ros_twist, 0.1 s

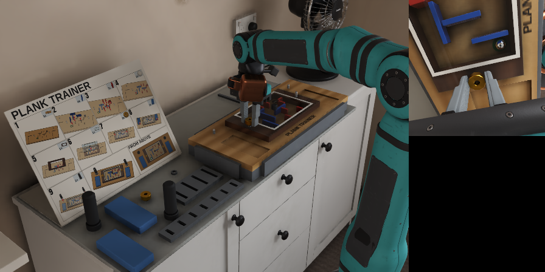R 539 25 104, 0 0 -100, -92 -40 0, 27. Camera -563 662 792, 79 -35 -50, -42 -91 -3

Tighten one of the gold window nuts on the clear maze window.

twist: {linear: {x: 0.000, y: 0.000, z: 0.000}, angular: {x: 0.00, y: 0.00, z: -1.92}}
gripper: {position: 0.000}
